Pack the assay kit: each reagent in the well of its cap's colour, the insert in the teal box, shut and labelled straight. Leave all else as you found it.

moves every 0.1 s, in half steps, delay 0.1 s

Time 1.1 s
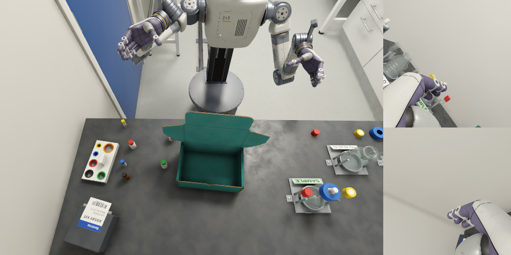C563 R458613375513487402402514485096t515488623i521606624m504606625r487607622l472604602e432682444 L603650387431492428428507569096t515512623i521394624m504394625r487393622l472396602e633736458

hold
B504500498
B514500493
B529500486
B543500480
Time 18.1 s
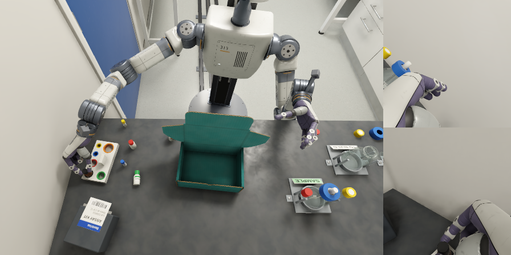C563 R401688301522576439406500465010t515527625i516559626m507545563r490543556l478542550e421686415 L579650326419492442442507581096t515512623i521394624m504394625r487393622l472396602e621736391

R507442502t500484500i499520500m500497504r500497503l501498505
R522442513500504500500t500490500i499516500m500500505r500498506l500499504
R543456528501506502500i500508500m500500506r500499504l501498504
R563480540501510502500m500500506r500500503l500499504
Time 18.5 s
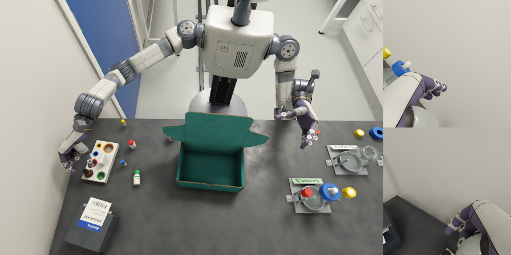C563 R404679303521576439406500467032t515514624i515578626m507544567r490540560l478540555e420683414 L579650326419492442442507581096t515512623i521394624m504394625r487393622l472396602e621736391

R573502548502512499500m500500505r500500502l501499504e486508531
R581516552502512499500m500500504r500500502l500500503
R582518553500512500500r500500502
R585518554500512500500r500500502
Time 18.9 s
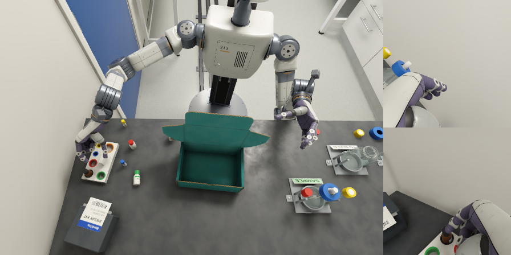C563 R418678312516577438403499474032t515514624i515579625m507544574r490540563l479539559e418685419 L579650326419492442442507581096t515512623i521394624m504394625r487393622l472396602e621736391

R580516550502512499500r500500502
R563514538502508499500
R541510524502504499500
R518506511502502499500
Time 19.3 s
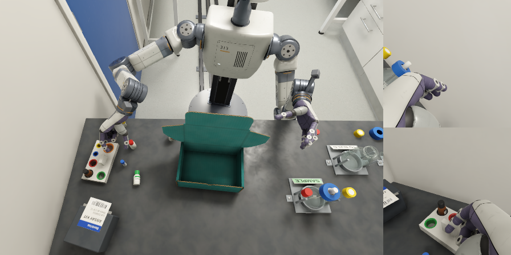C563 R432681322512576436402499481032t515514624i515579625m507544574r490540566l478539559e418688420 L579650326419492442442507581096t515512623i521394624m504394625r487393622l472396602e621736391

hold
hold
hold
R500508490t500505500i500495500
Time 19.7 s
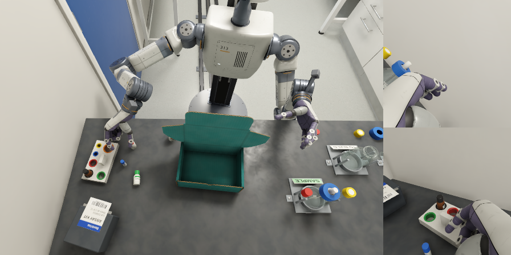C563 R433682323511577437402500482032t515514624i515579625m507544574r490540566l478539559e418688420 L579650326419492442442507581096t515512623i521394624m504394625r487393622l472396602e621736391

R497516480
R495528466t500505500i500495500
R493534460t500504500i500495500
R496538461t500504500i500495500
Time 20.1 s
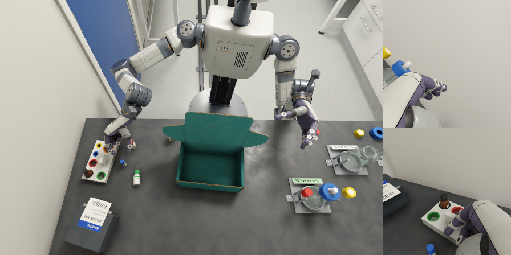C563 R432686317512577437402500482024t515520624i515573625m507544574r490540566l478539559e420690418 L579650326419492442442507581096t515512623i521394624m504394625r487393622l472396602e621736391

R499536466t500504500i500495500
R503528478t500504500i500495500
R502518486t500504500i500495500
Rt500504500i500495500
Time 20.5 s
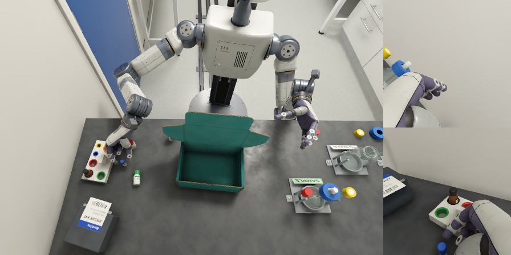C563 R433692312512577437402500482016t515524624i515567626m507544574r490540566l478539559e422693415 L579650326419492442442507581096t515512623i521394624m504394625r487393622l472396602e621736391

Rt500504500i500494500
Rt500505500i500494500
Rt500505500i501494500
Rt500505500i501494500
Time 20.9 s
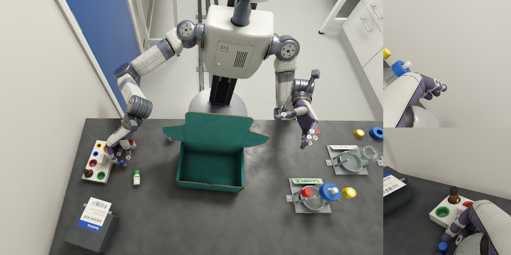C563 R433692311512577437402500482007t515530624i516560626m507544574r490540566l478539559e422693415 L579650326419492442442507581096t515512623i521394624m504394625r487393622l472396602e621736391

Rt500505500i501494500
Rt500505500i501494500
Rt500504499i501495498
R500492500t500508497i501491496m500500497r500501498l501500498
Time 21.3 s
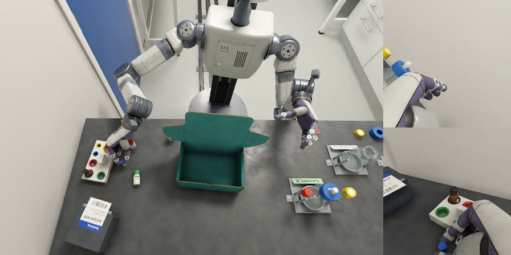C563 R433692312512577437402500482004t515532625i516556627m507544574r490540566l478539559e422693415 L579650326419492442442507581096t515512623i521394624m504394625r487393622l472396602e621736391

R500482500t501511496i502490495r500500497e498486497
R494458502i501490496m500500497r500500497l501501497
R486440508t501512497i501489497m500500497r500500497
R466432518i501488496m500500497r500500497l500500498
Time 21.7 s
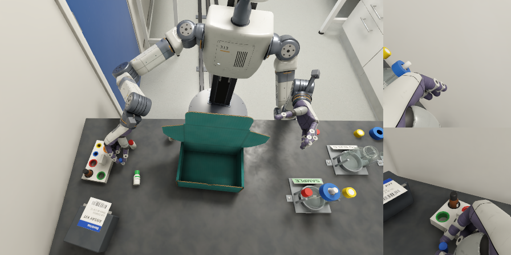C563 R431685312512577437402500482002t515533624i516556626m507544570r490540562l479540556e422689414 L579650326419492442442507581096t515512623i521394624m504394625r487393622l472396602e621736391

R445436526m500500497r500500497l500500498
R427446530m500500497r500500497l500500498
R422460526t502513496m500500497l500501498
R417482522i502488496m500500497r500501497l500501498e477484540
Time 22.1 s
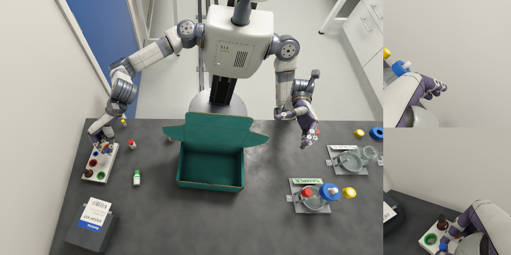C563 R419674317512577437402500482002t515533624i516556626m507544567r490540559l479540554e418684418 L579650326419492442442507581096t515512623i521394624m504394625r487393622l472396602e621736391

R414504522e476488548
R428532521t502512496m500500497l500501498
R453552518m500501498r499501499
R477554510
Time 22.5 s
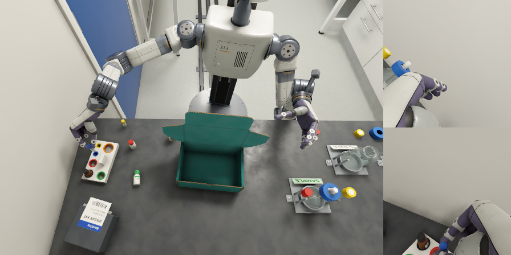C563 R404679321512577437402500482002t515533624i516556626m507545563r490541557l478542551e414684428 L579650326419492442442507581096t515512623i521394624m504394625r487393622l472396602e621736391

R492542503
R500524500r500502499
hold
hold
